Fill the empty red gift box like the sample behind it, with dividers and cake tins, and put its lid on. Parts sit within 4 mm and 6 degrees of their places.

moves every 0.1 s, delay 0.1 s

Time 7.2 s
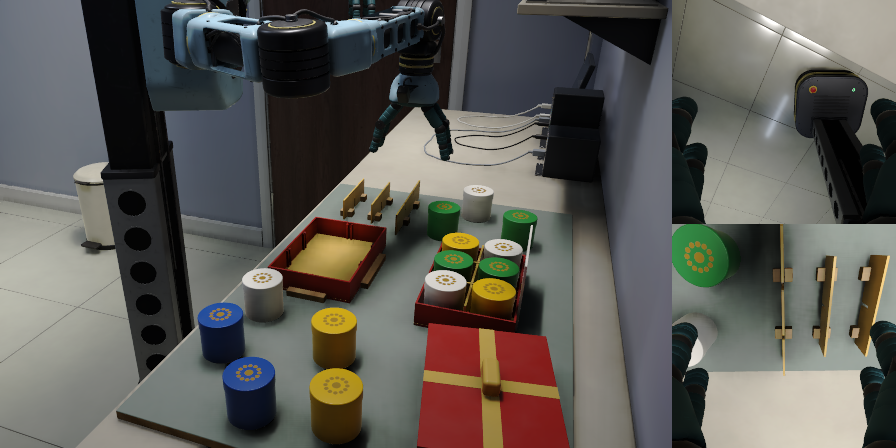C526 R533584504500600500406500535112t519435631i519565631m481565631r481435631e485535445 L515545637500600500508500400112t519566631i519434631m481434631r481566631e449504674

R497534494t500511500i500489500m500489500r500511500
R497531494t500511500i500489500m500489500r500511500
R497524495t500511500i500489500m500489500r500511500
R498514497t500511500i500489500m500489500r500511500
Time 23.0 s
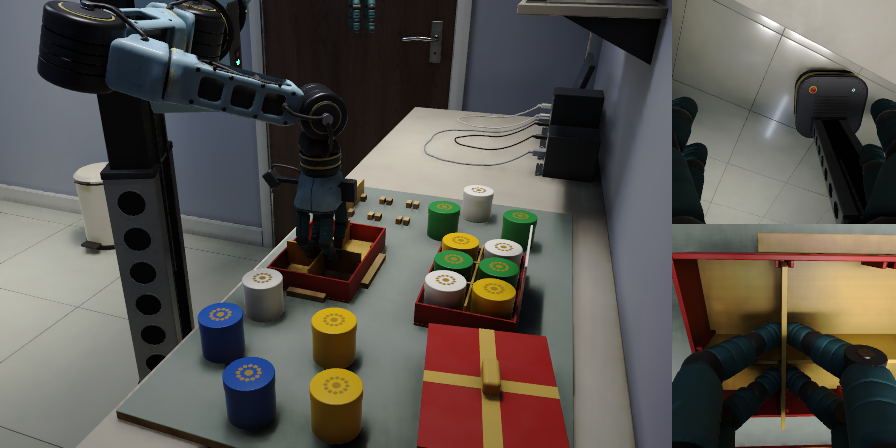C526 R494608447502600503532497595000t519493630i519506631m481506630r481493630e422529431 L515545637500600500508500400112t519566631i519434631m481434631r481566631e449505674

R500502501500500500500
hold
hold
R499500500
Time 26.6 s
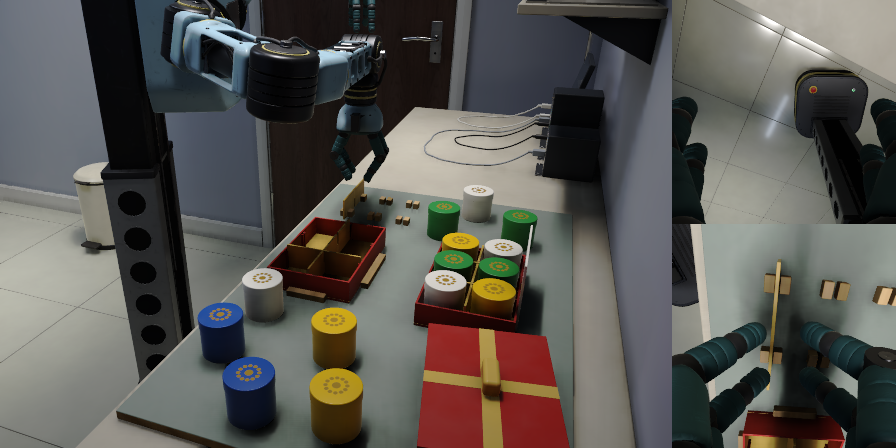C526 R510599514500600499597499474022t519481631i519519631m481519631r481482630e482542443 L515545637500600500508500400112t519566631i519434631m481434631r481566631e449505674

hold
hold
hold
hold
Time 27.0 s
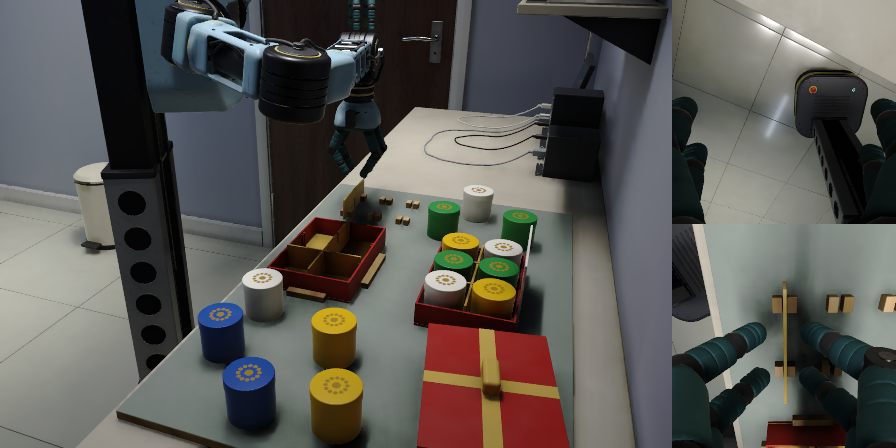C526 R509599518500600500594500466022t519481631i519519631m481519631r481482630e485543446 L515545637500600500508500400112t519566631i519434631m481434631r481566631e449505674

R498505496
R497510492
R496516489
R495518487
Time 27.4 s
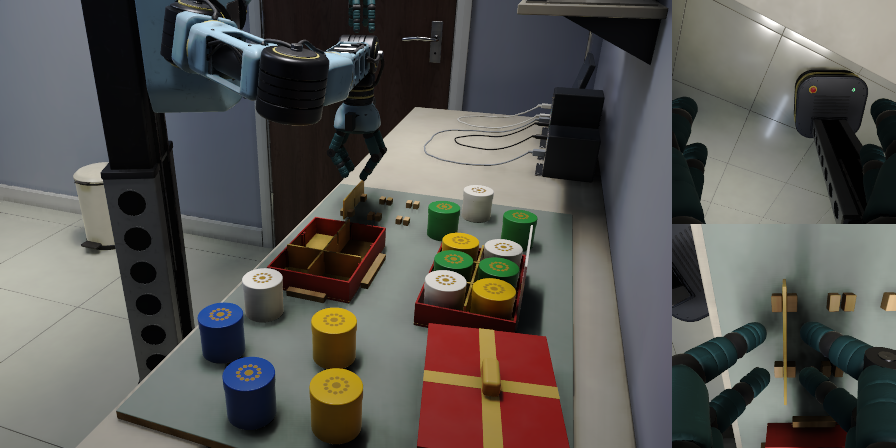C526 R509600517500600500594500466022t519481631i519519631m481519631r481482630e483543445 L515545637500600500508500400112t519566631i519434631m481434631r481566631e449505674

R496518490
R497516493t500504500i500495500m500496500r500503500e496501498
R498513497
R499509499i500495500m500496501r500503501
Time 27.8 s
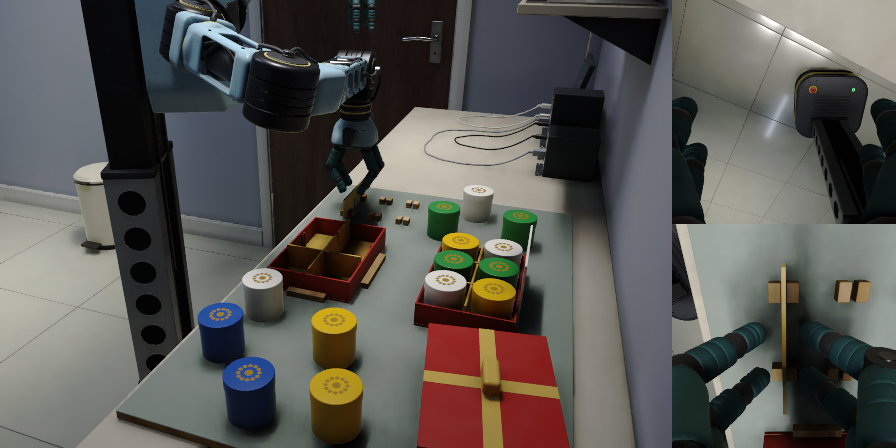C526 R508606514500600500594500466022t519481631i519519631m481519631r481482630e480545442 L514545637500600500508500400112t519566631i519434631m481434631r481566631e449505674

R499506500t500504500i500495500m500496500r500503501
R499503500t500504500i500495500m500495500r500504500
Ri500495500m500494500r500505500
Rt500504500i500495500m500495500r500505500
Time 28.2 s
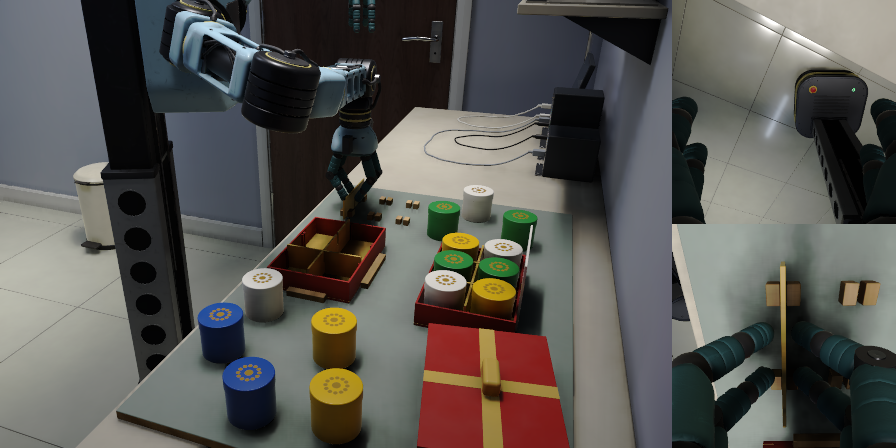C526 R508609513500600500594500466010t519487631i519512631m481514631r481486631e480545442 L515545637500600500508500400112t519566631i519434631m481434631r481566631e449505674

Rt500504500i500495500m500495500r500505500
Rt500504500i500495500m500495500r500505500
Rt500504500m500495500r500505500
R499498499t500501500i500498499m500498499r500502499
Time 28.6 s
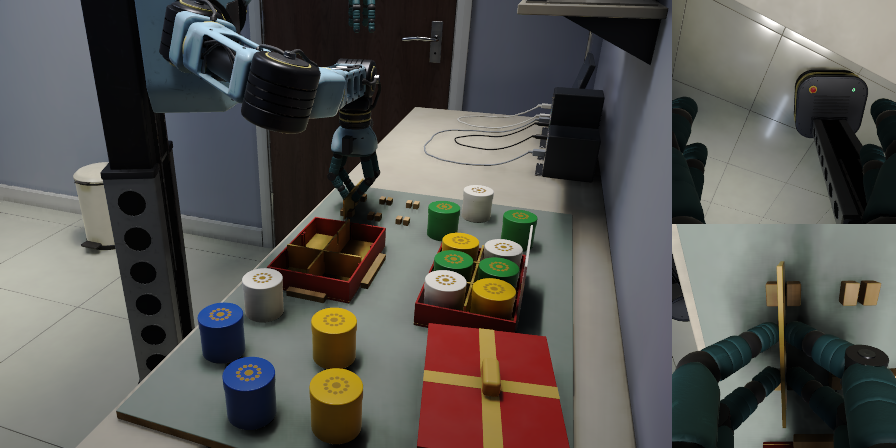C526 R508609513500600500594500466002t519490631i519508631m481509631r481490631e480545442 L515545637500600500508500400112t519566631i519434631m481434631r481566631e449505674

R499490499t500506497i500488494m500489495r500511495
R499481497500499500500t500512493i500479488m500480488r500519489
R497477490499492500500t500516491i500474484m500475485r500525485
R496479483499485501500i500476485r500524486
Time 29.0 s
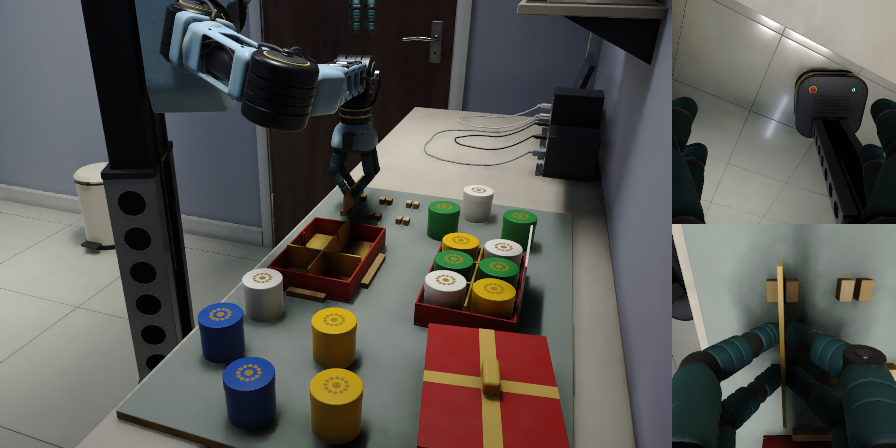C526 R508606513500600500594500466000t519492630i519506631m481507631r481492631e480544442 L515545637500600500508500400112t519566631i519434631m481434631r481566631e449505674

R495483478499480501500t500514493m500477486r500523486
R495486476498478501500
R495487475498477500500
R495487475498476500500
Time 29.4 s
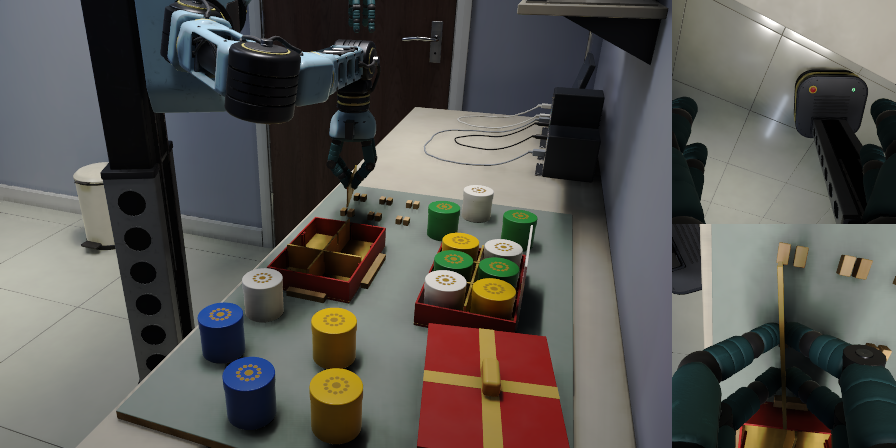C526 R507600506500600499599500487000t519492630i519506631m481506631r481493630e474541438 L515545637500600500508500400112t519566631i519434631m481434631r481566631e449505674

R495488475498476500500
R495489475498476500500
R495491474499477500500
R495494474499477500500
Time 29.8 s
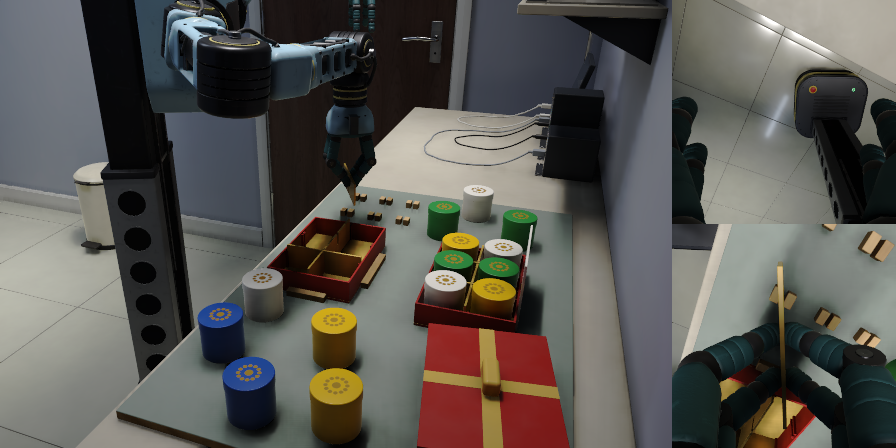C526 R505596497501600497599500516000t519492630i519506631m481506631r481493630e465538433 L515545637500600500508500400112t519566631i519434631m481434631r481566631e449505674

R494497473498477500500
R494499473498476500500
R494499472498476499500
R494499473498477499500
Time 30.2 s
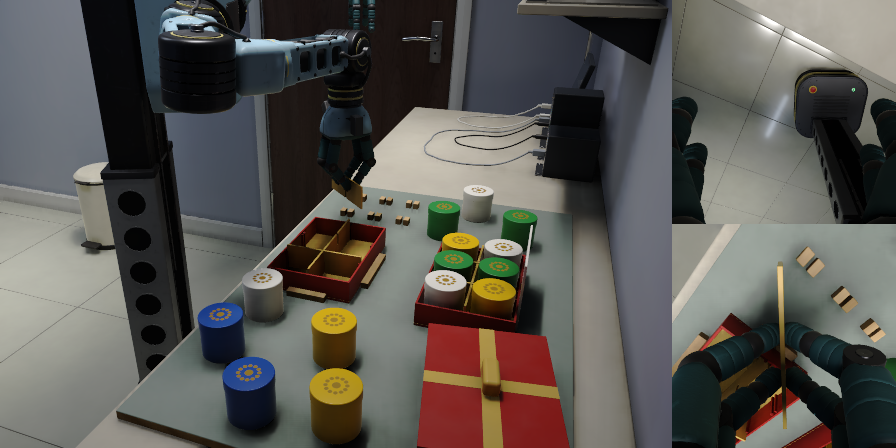C526 R503594488502600496590500544000t519492630i519506631m481506631r481493630e455536430 L515545637500600500508500400112t519566631i519434631m481434631r481566631e449505674

R494499473498477499500
R494500473499477500500
R494500472499476499500
R494499472499476499500e470497500
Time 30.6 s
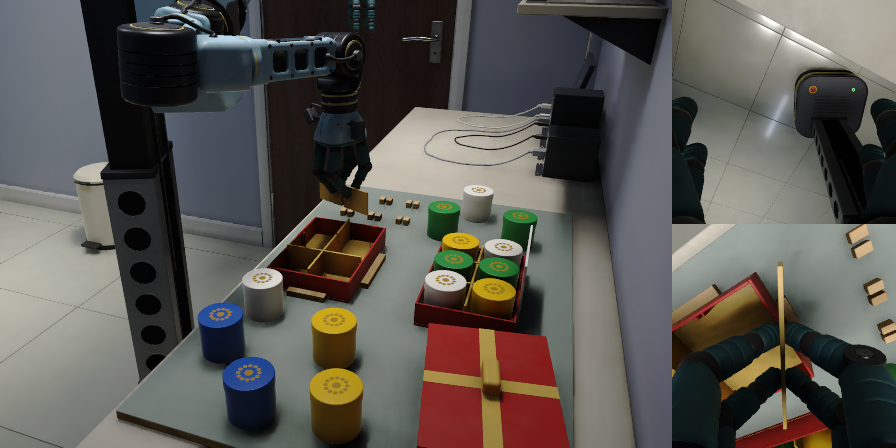C526 R502594478504600496574500567000t519492630i519506631m481506631r481493630e444533428 L515545637500600500508500400112t519566631i519434631m481434631r481566631e449505674

R494499473498476499500
R494500473498477499500
R494503475499479499500
R495505479499481499500
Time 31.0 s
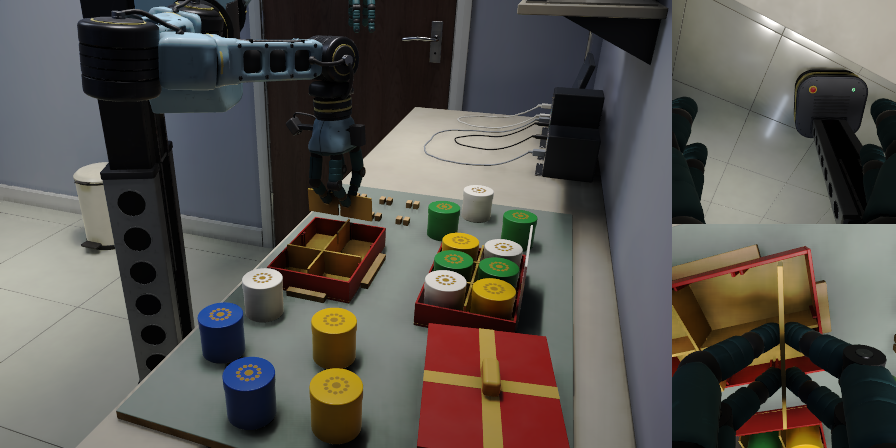C526 R500594468507600496551500586000t519492630i519506631m481506631r481493630e433532428 L515545637500600500508500400112t519566631i519434631m481434631r481566631e449505674

R497504487499487499500
R498502494
hold
hold
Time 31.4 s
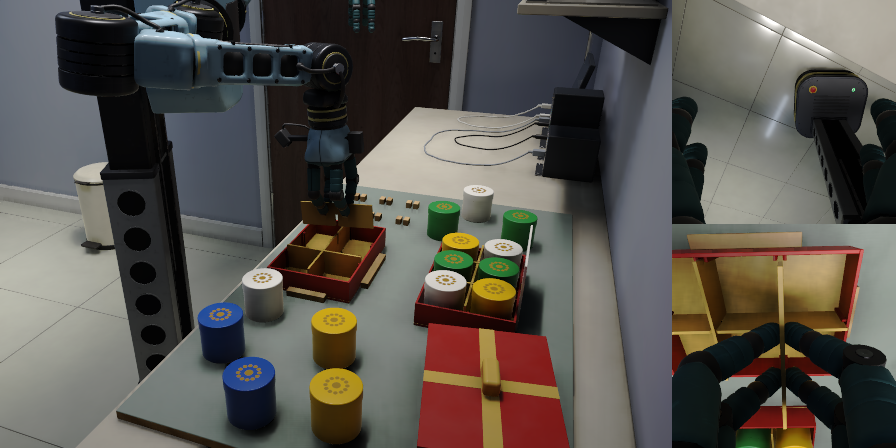C526 R499596463508600497535500594000t519492630i519506631m481506631r481493630e427530429 L514545637500600500508500400112t519566631i519434631m481434631r481566631e449505674

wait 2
R499501500500501500500
R499504500
R499511500
R499516500
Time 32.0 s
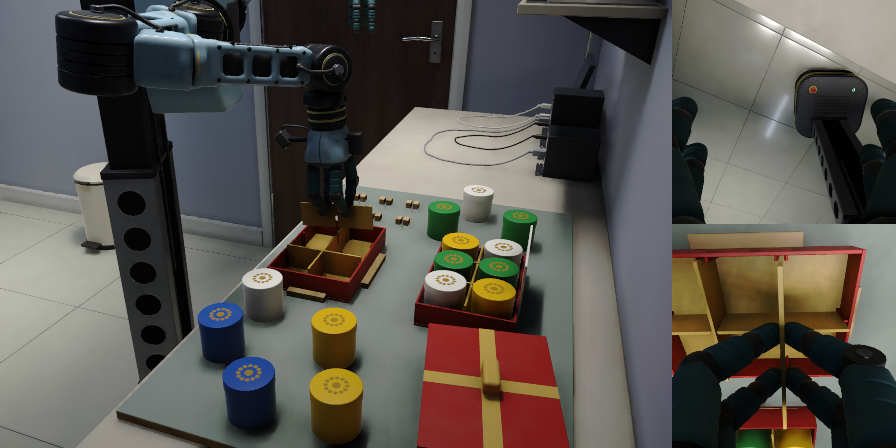C526 R499596463508600496536500593000t519492630i519506631m481506631r481493630e427530429 L515545637500600500508500400112t519566631i519434631m481434631r481566631e449505674

R498515500
R497510501
R498506501501500502500
R499506500502500504500
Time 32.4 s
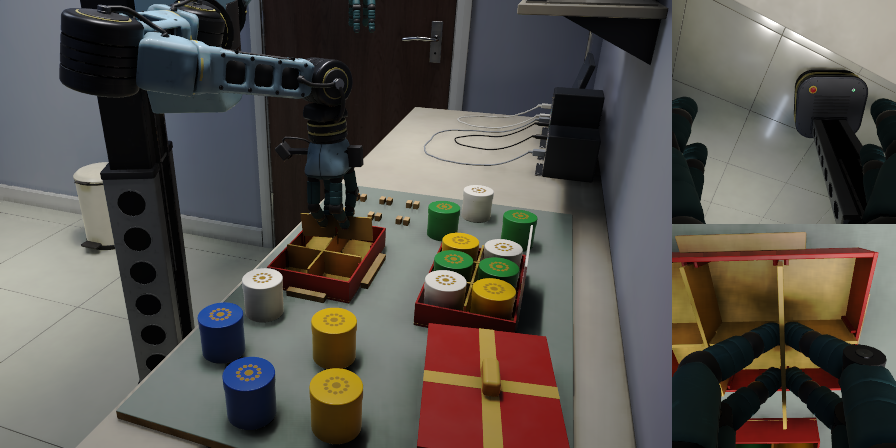C526 R499601462508600496536500593000t519492630i519506631m481506631r481493630e428530429 L515545637500600500508500400112t519566631i519434631m481434631r481566631e449505674

R501508500502500506500
R502511499502500507500
R502513499
R501513499
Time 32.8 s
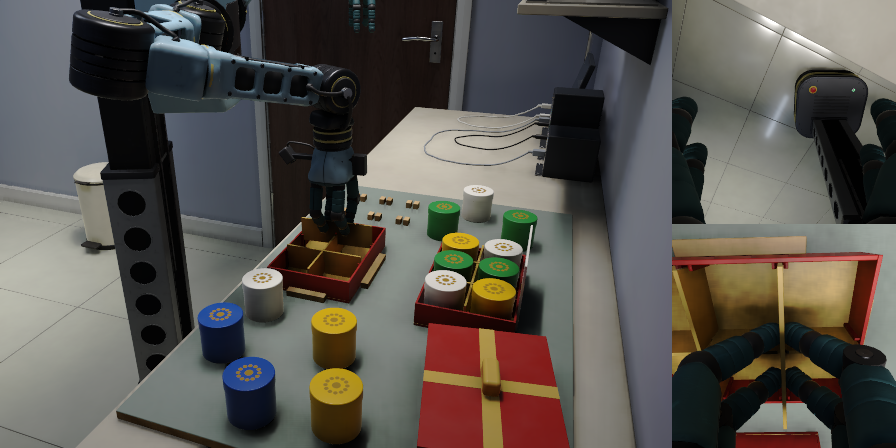C526 R499604462502600499536500593000t519492630i519506631m481506631r481493630e432531429 L515545637500600500508500400112t519566631i519434631m481434631r481566631e449505674

R499510500
R499507500500500500500
R499504500
hold
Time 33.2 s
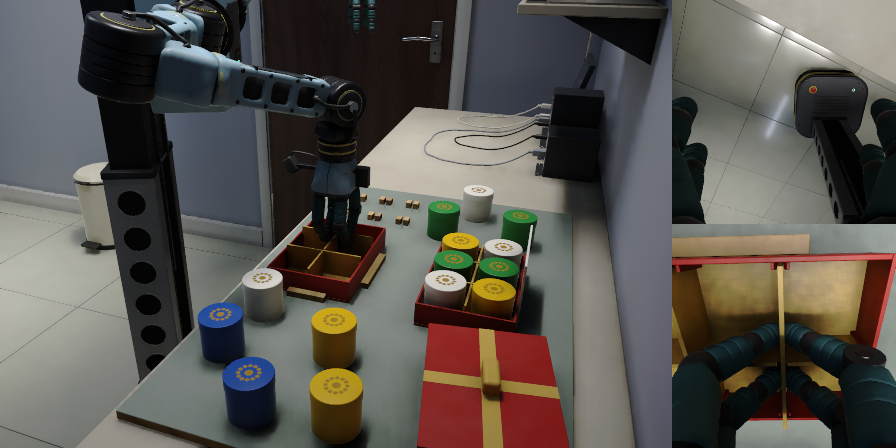C526 R499608462500600499536501593000t519492630i519506631m481506631r481493630e435532428 L515545637500600500508500400112t519566631i519434631m481434631r481566631e449505674

hold
hold
R499499500t500507497i500487494m500487494r500512494
Rt500501500i500499500m500500499r500501500
R499498501t500498500i500502500m500502500r500498500
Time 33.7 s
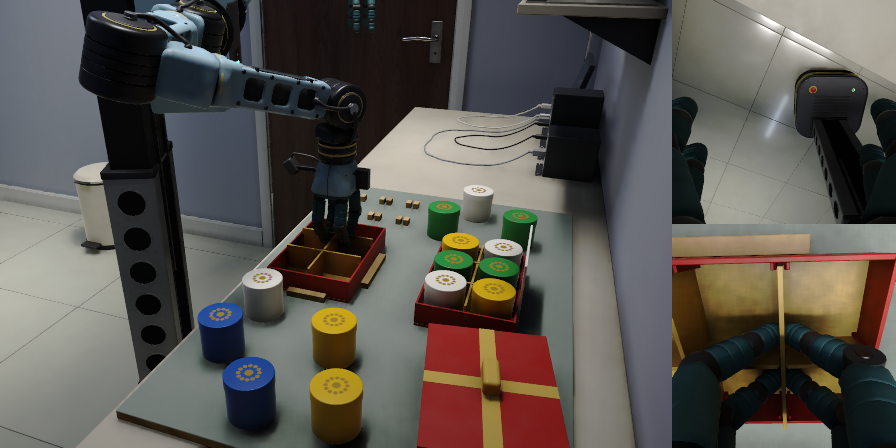C526 R499609462500600499536501593000t519492630i519506631m481506631r481493630e435532428 L515545637500600500508500400112t519566631i519434631m481434631r481566631e449505674

R499496501t500496500i500504500m500504500r500496500
R499489500t500493500i500509499m500508500r500493500
R501482501500501500500t500498500i500504500m500503500r500498500
R513477508500505500500t500487501i500514500m500513500r500488500
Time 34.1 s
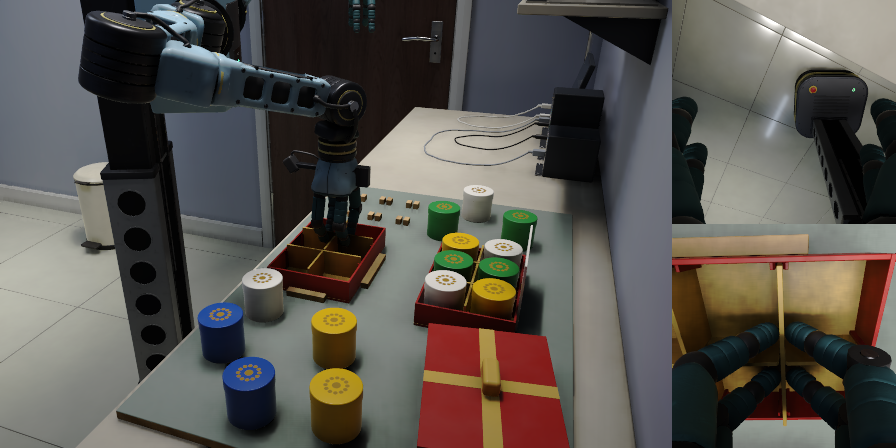C526 R499607462500600499536501593006t519488630i519510631m481510631r481489631e434531428 L515545637500600500508500400112t519566631i519434631m481434631r481566631e449505674

R527477517500510500500t500477501i500523500m500523500r500477500
R541482525500516500500t500475500i500526500m500526500r500474500
R549488530500520500500
R552492532500522499500
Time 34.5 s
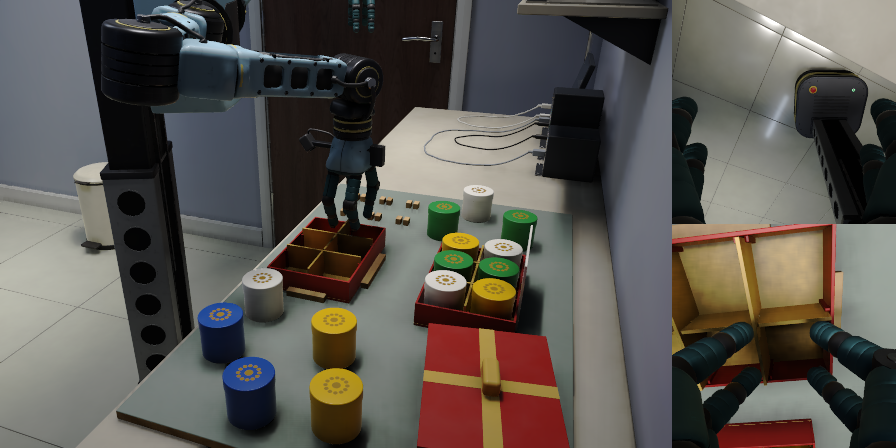C526 R507600467499600499545501589046t519468632i519529632m481529632r481471631e443533428 L514545637500600500508500400112t519566631i519434631m481434631r481566631e449505674

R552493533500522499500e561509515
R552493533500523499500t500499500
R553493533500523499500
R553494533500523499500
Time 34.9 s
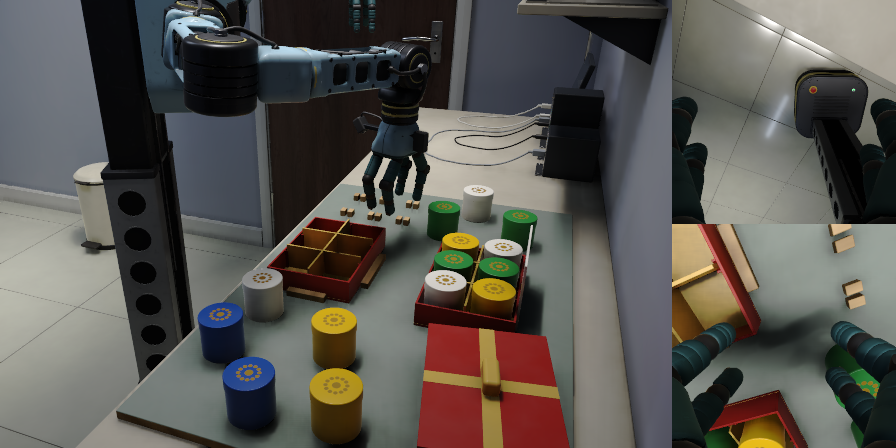C526 R524597477499600500565501576063t519460631i519539631m481539631r481461631e465537433 L515545637500600500508500400112t519566631i519434631m481434631r481566631e449505674

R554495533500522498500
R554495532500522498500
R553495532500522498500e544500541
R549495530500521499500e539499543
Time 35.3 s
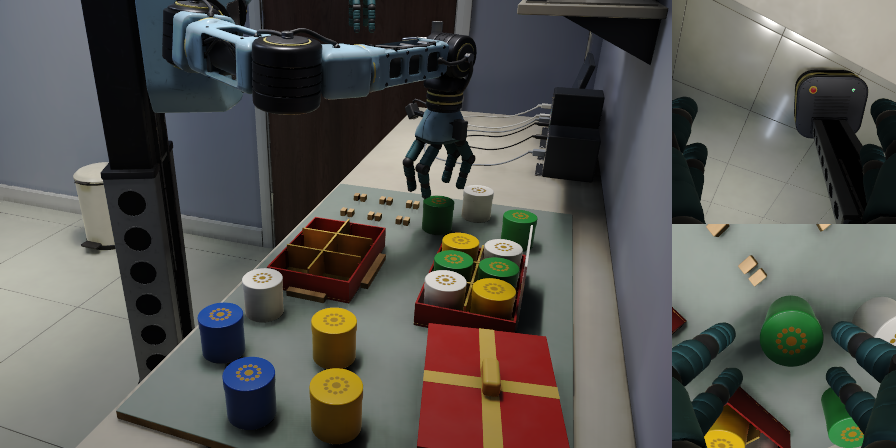C526 R546595490499600500585501552064t519460631i519540631m481540631r481461631e484539445 L515545637500600500508500400112t519566631i519434631m481434631r481566631e449505674

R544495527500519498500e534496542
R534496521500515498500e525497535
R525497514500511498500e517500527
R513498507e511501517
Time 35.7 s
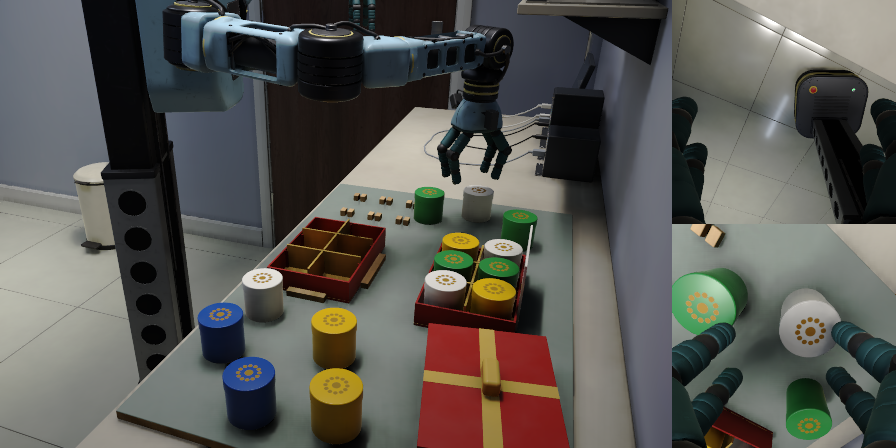C526 R562594500499600500595501531064t519460631i519540631m481540631r481461631e497538460 L515545637500600500508500400112t519566631i519434631m481434631r481566631e449505674

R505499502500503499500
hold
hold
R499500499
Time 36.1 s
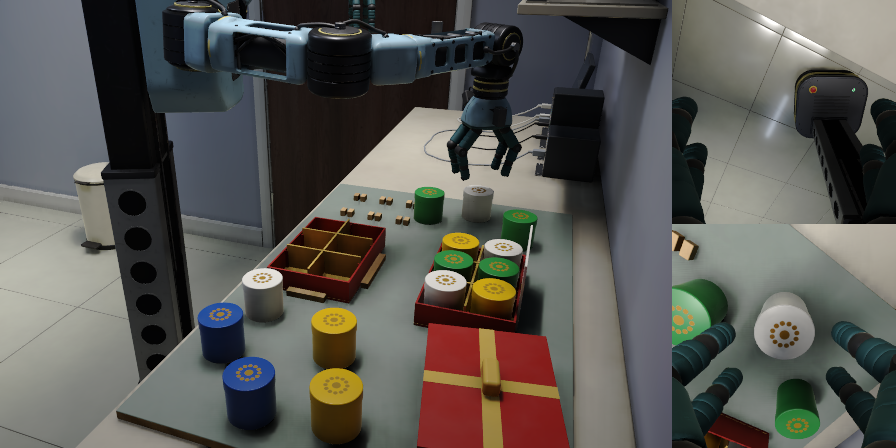C526 R566593502500600500597500525064t519460631i519540631m481540631r481461631e500539464 L515545637500600500508500400112t519566631i519434631m481434631r481566631e449505674

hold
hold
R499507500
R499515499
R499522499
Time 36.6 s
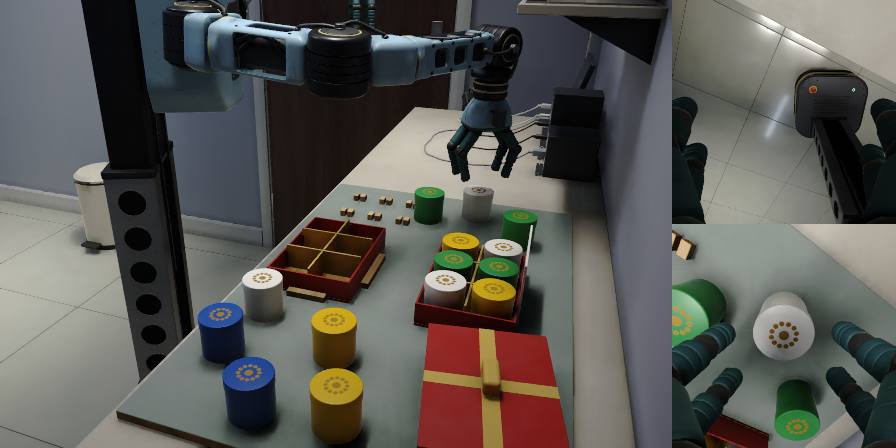C526 R566595502500600500597500525064t519460631i519540631m481540631r481461631e499539464 L515545637500600500508500400112t519566631i519434631m481434631r481566631e449505674

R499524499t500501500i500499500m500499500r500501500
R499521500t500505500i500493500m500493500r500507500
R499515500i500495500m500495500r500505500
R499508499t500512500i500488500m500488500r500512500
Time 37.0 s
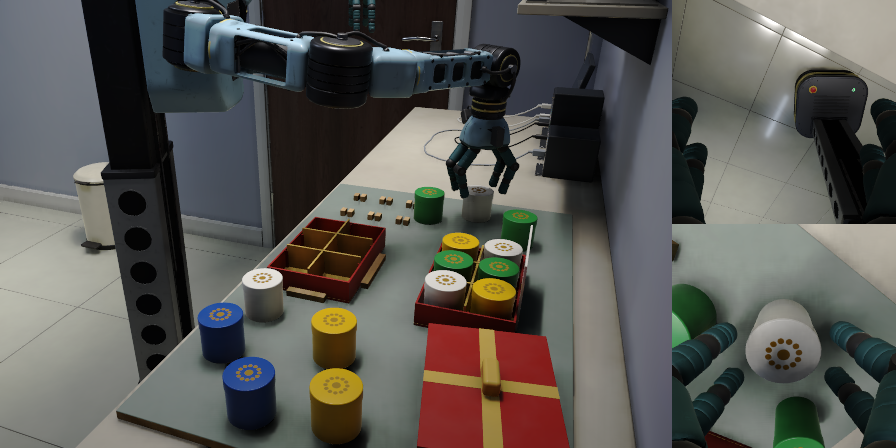C526 R566603502500600500597500525059t519462631i519537631m481537631r481463631e499542464 L515545637500600500508500400112t519566631i519434631m481434631r481566631e449505674

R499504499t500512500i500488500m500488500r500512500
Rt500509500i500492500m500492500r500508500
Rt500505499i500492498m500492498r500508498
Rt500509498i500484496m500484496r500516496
